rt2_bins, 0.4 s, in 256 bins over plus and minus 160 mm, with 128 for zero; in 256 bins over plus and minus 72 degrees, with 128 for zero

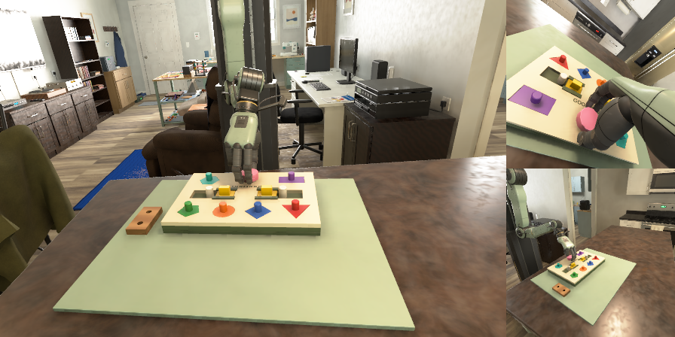R 461 80 67, -1 -1 -100, 99 -17 0, 57, tips 20 18 149, 31 93 150, 8 94 150, -14 51 73. Base. Camera 1224 211 426, -90 -14 -41, -12 99 -7

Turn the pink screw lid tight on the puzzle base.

0 128 128 128 128 128 171 128 128 128 128 128 128 128 128 128 128 128 127 131 128 128 128
